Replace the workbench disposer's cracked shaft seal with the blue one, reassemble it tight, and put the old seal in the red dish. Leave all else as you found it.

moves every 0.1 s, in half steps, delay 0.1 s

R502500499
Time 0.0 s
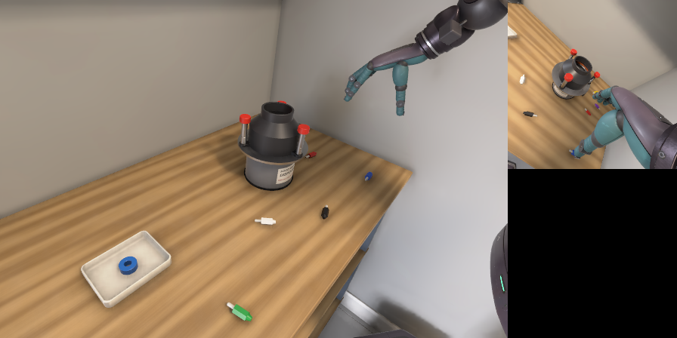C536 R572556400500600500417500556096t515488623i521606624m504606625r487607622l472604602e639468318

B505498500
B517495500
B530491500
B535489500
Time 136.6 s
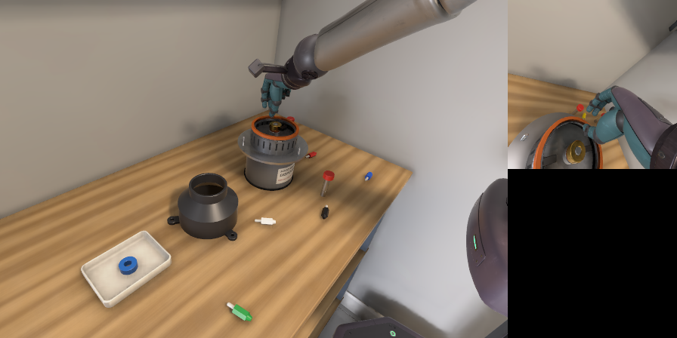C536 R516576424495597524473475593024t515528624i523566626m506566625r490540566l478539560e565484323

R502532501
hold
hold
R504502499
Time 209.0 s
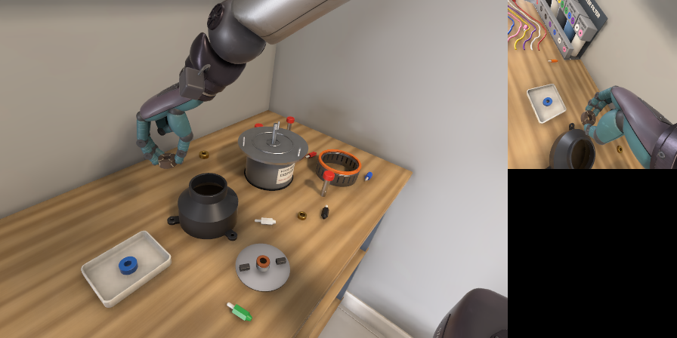C536 R466569350501600502402501518021t513529624i526565625m506565626r490543556l478542551e552469302

hold
hold
Rt507536483i495480492
hold
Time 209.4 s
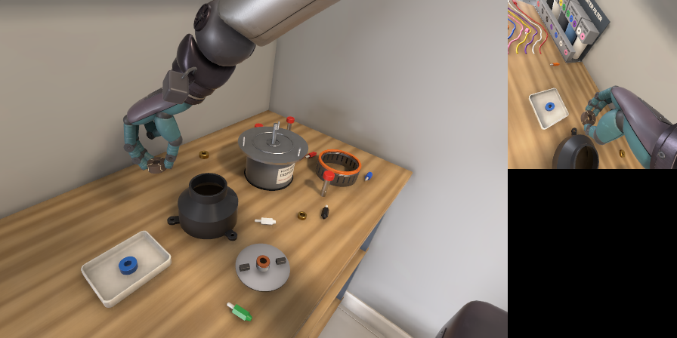C536 R464569347501600502402501518021t513529624i526565625m506565626r490543556l478542551e550469300

hold
hold
hold
hold
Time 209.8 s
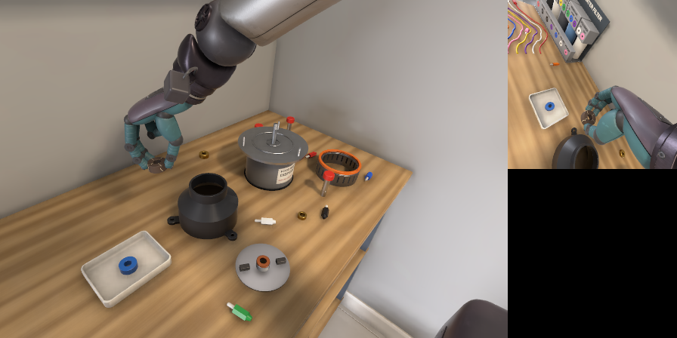C536 R464569347501600502402501518021t514529623i526565625m506565626r490543556l478542551e550469300

R491504480
R477510458500498500500
R461518429500496500500
R450522412500494500500t508535484
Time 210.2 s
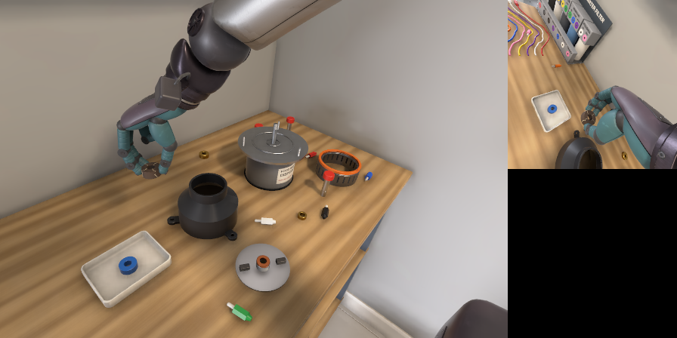C536 R461570343501600501401501517021t514529623i526565625m506565626r490543556l478542551e549469299

R442524397500494500500
R439526392500494500500
R439528392
R439528392500496500500t506536483i494478491m500485494
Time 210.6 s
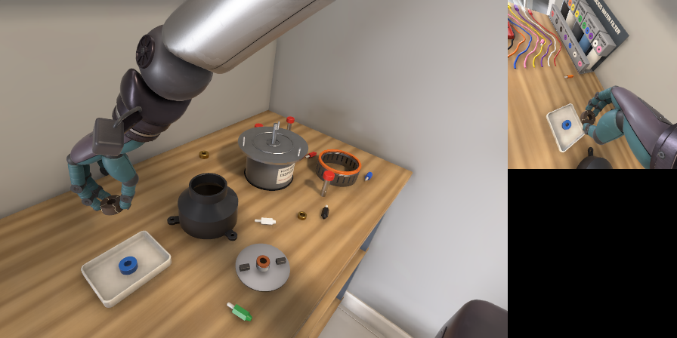C536 R451575325501600501401501514021t516529624i526566625m506565626r490543556l478542551e542469294

R439528392501494502500
R438526390501494502500
R439526392501494502500
R439526392500494500500t502530488i498481494m500490496
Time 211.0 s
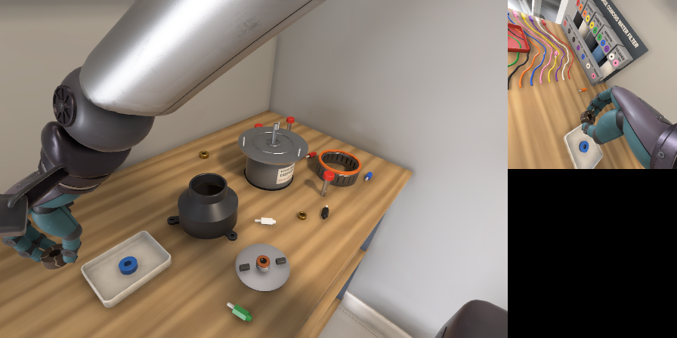C536 R440580305501600502401501511022t519529624i523567625m506564626r490543556l478542551e532470287

R439528392500494500500t500526490i499484494m500492497
R439528392500494500500t499526490
R439526392500494500500t499526490
R439526394
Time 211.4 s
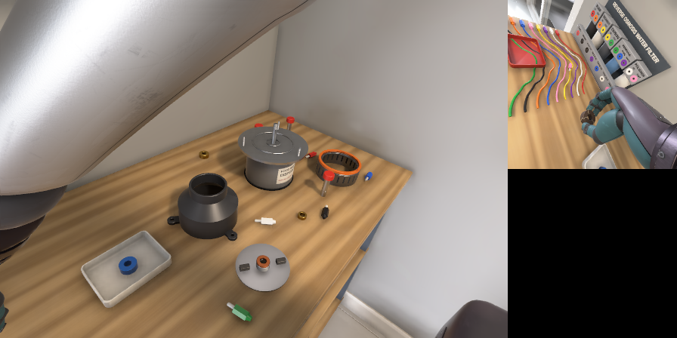C536 R428586286501600501400501507022t518529624i524567625m506565626r490543556l478542551e522474275

R439526394501494502500
R439528394501494502500
R439526392501494502500t500525491i497483495
R439526392500494500500
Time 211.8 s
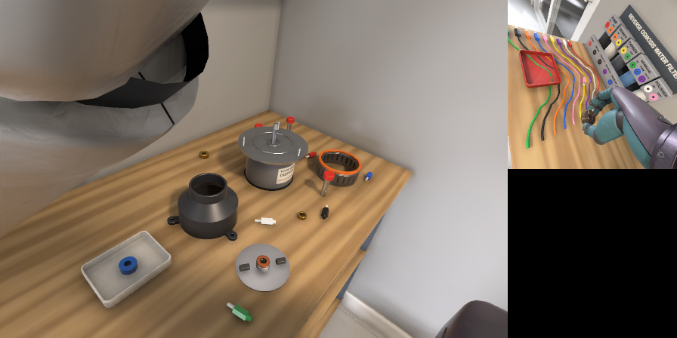C536 R417591266501600502400501503022t517529624i524567625m506566626r490543556l478542551e512481262

R439526392
R439528394500494500500e462564417
R439528394501494502500e465568420
R439526394501494502500
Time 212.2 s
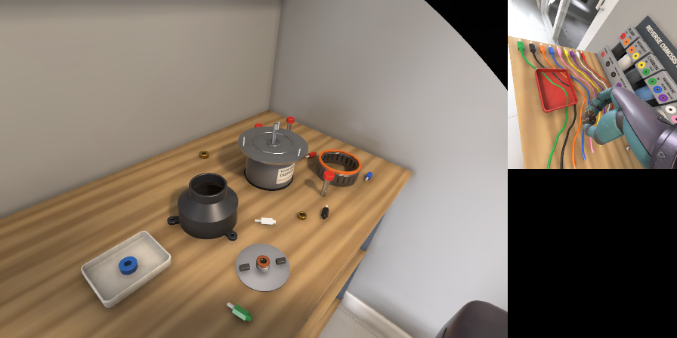C536 R405596247502600502400502500023t514529624i524566625m506566626r490543556l478542551e505491247

R442528395501494502500
R445530401
R460540424
R475546453498498501500
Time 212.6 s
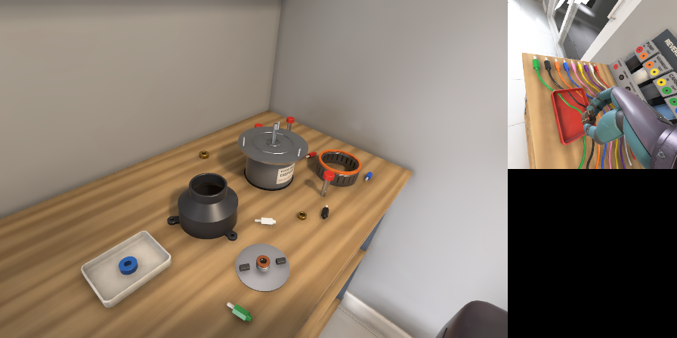C536 R395602228501600502400501497023t514529624i524566625m506566626r490543556l478542551e499504235

R491536480
hold
hold
R502496501501500502500
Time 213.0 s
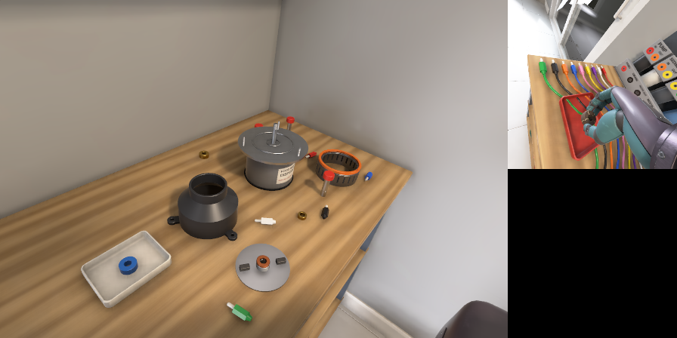C536 R392608223501600501400501496023t514529624i524566625m506566626r490543556l478542551e497512232

hold
R503500503501496502500
R507510511498482501500
R511522520496470501500
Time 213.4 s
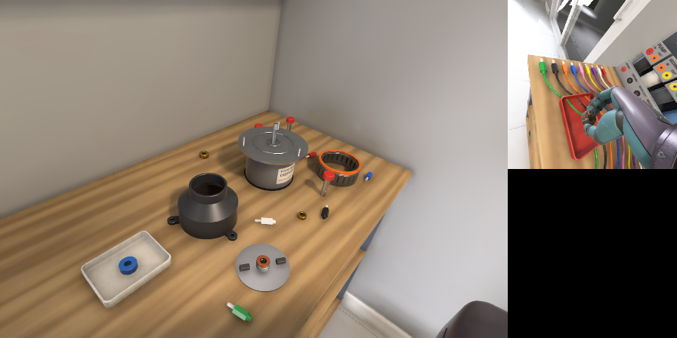C536 R392608224500600502400501494023t514529624i524566625m506566626r490543556l478542551e497512232

R511534518496472501500
R509540510t504529488i498482494m500488496
R504530499t504528489i498483494
Rt503526491i498484495m500490497
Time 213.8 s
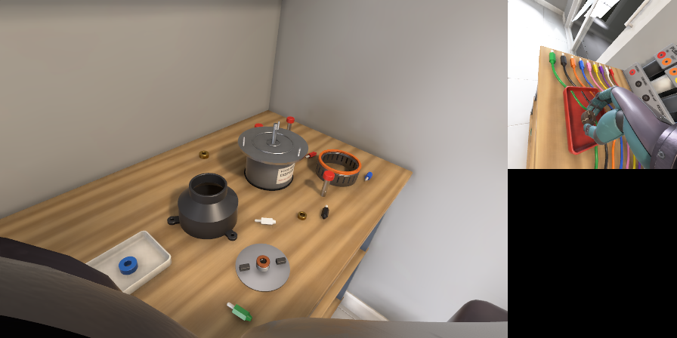C536 R394614226500600500402500480022t514529624i524566625m506566626r490543556l478542551e493512243

hold
hold
hold
hold
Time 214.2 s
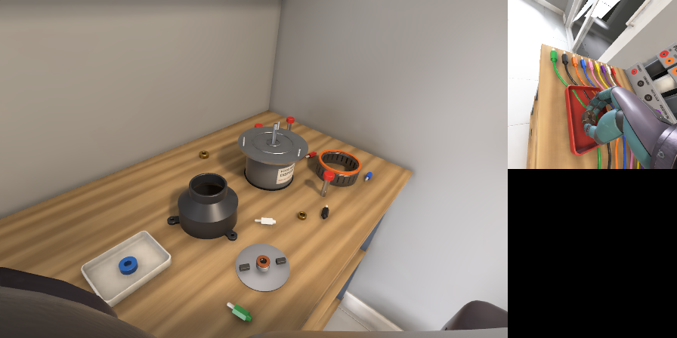C536 R393615226500600500402500480022t513529624i525566625m506567627r490543556l478542551e492513243

R502496501
Rt505525491m500489496
hold
hold
Rt504519493i497488496m500492497
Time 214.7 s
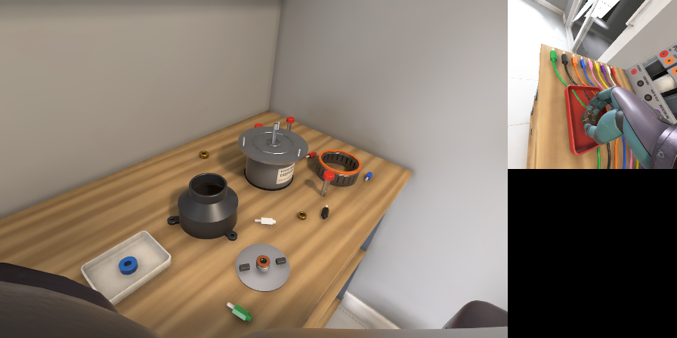C536 R393615226500600500402500480022t514529624i525566625m506567627r490543556l478542551e492513244

Rt501507498i499496499m500497499
Rt500499500i500501500m500501500
Rt499497500i500503500m500504500
Rt499496500i500505500m500505500
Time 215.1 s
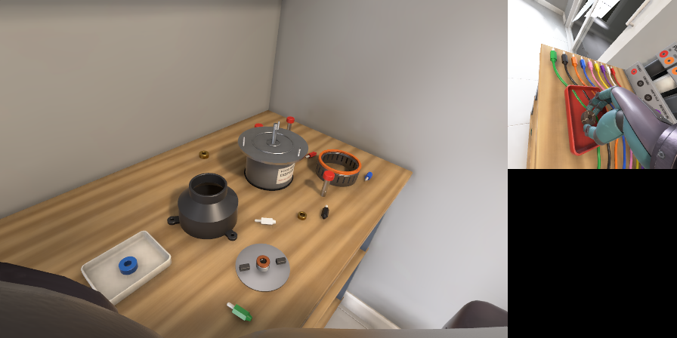C536 R393615226500600500402500480026t514527624i525568625m506568627r490543556l478542551e492513244

Rt500488500i499513500m500513499r500498504l501498502
Rt501490500i499509500m500509498r500499503l500499503
R504498501i499505500m501505499r500498507l501498506
Rt501498500r500500504l500499504
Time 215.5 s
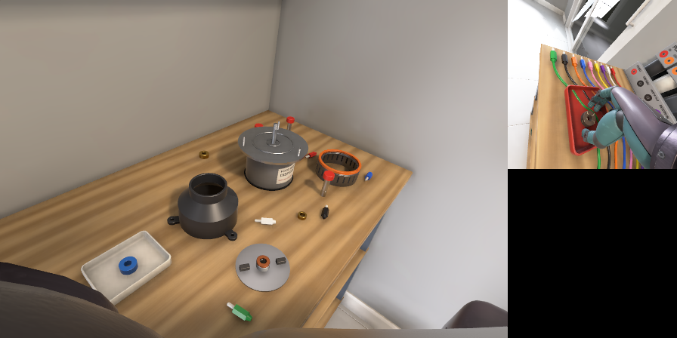C536 R393615226500600500402500480046t514517624i524578625m506579625r490542559l478541553e492513244

Ri500499500r500500504
R502492501m500499500r500500502l500500502
R502472501r500500502
R502446501l500500502
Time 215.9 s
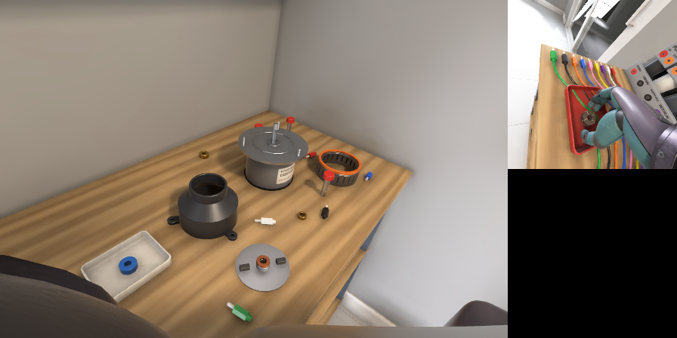C536 R394615226500600500402500480047t515516624i524578625m506578626r490541564l478540557e493513244

R506416507r500500502
R514406521r500499501
R531428556500502500500r500499501l501500501
R548464591500504500500r500499501
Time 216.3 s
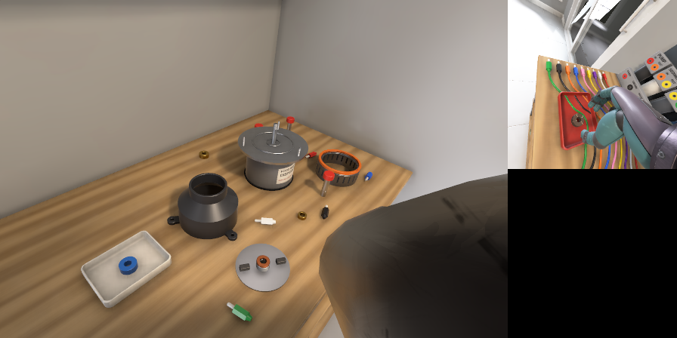C536 R395601228500600500402500480046t515516624i524578625m506578626r490541565l478540559e496505245

R561494614
R564504618500504500500
R566506619
R566506619500504500500
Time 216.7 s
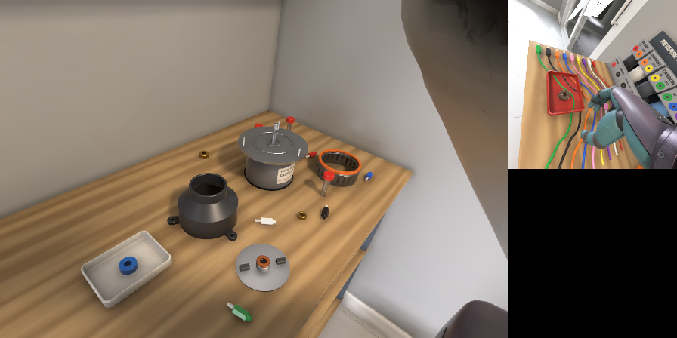C536 R404599248500600500401500483046t515516624i524578625m506578626r490540566l479540560e501494258

R566506619
R564506620500504500500
R564506620
R564506620499504498500
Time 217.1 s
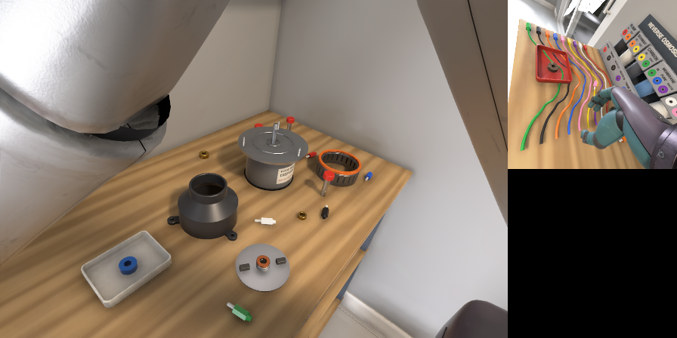C536 R416601270499600500401499485046t515516624i524578625m506578626r490540566l479540560e506489276

R564506620
R564506620500504500500
R566506619500504500500
R566506619500504500500
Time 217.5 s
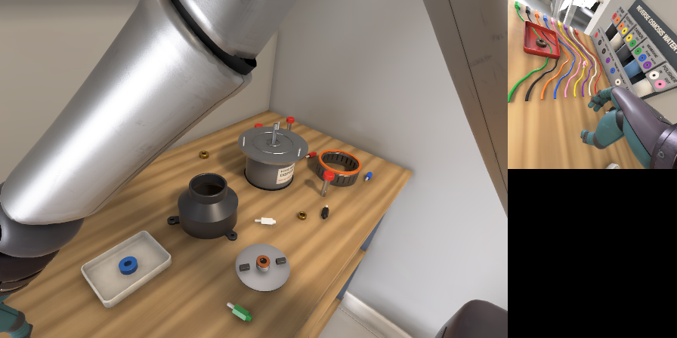C536 R427602291500600500401500487046t515516624i524578625m506578626r490540566l479540560e514487295

R565506617500504500500e559510584
R564506618e561512577
R564506618498504501500
R560510613
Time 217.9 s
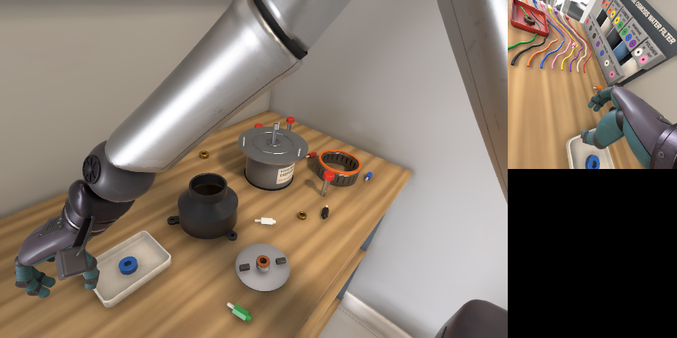C536 R438603313500600500401500489046t515516624i524578625m506578626r490540566l479540560e525488311

R548522589500504500500
R534534559
R518530528
hold
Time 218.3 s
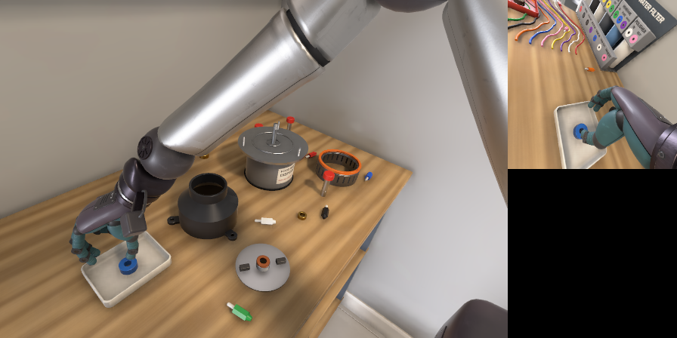C536 R445608328500600500400500491046t515516624i524578625m506578626r490540566l479540560e534493322

R502502501
hold
hold
R515510502
R528520503500502500500
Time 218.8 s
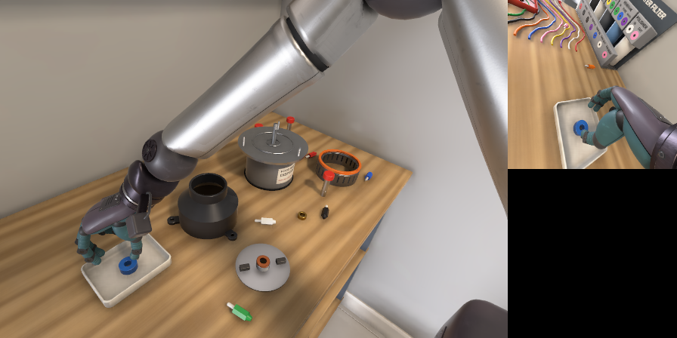C536 R446609329500600500400500491046t515516624i524578625m506578626r490540566l479540560e534494324

R528532505
R516536504
R506528500
hold
